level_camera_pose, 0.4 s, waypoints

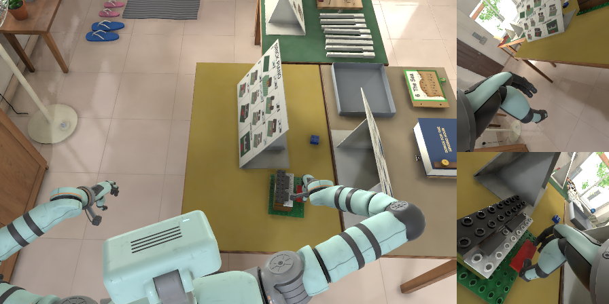R 266 1190 551, -10 99 -5, 11 6 99, 20, tips 13 16 91, 14 60 92, 5 37 63. L -369 1055 458, 0 100 0, -40 0 -92, 39, tips 12 -13 104, 18 -65 105, 3 -65 105. Base. Camera 2014, 0 86 52, 100 0 0
R566798388490599495511506599020t500500500i500500500m500500500 L408764365500600500460500408039t500500500i500500500m500500500 B500500500

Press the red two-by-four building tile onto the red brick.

R566799388t500496500i502492500 Li500499500m500499500
